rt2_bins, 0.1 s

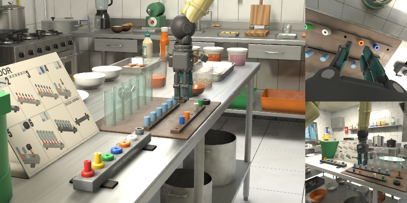R 580 -394 987, -1 1 -100, 40 92 1, 34. Base. Camera 803 1325 1388, -6 -97 -24, -100 7 -1

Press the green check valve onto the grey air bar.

0 119 111 128 128 127 128 176 128 128 128
